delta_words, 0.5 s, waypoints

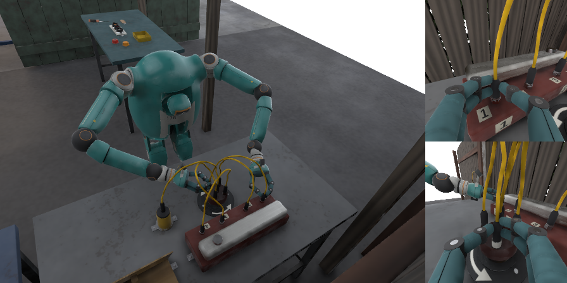R 33 895 714, 98 16 -8, -6 -8 -99, 8, tips 0 -12 144, 12 13 146, -12 14 146. L 273 902 673, 9 24 -97, -100 6 -8, 9, tips 0 13 144, 12 -14 146, -12 -13 146. Base. Camera 1006, 4 67 74, 100 -6 0

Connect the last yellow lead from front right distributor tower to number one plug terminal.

R right 1 away 1 tipright 1 open 18t500490501i500508501m500508501 L right 1 down 3 near 1 tipaway 0 open 7t500504500i500496500m500496500 B500501500
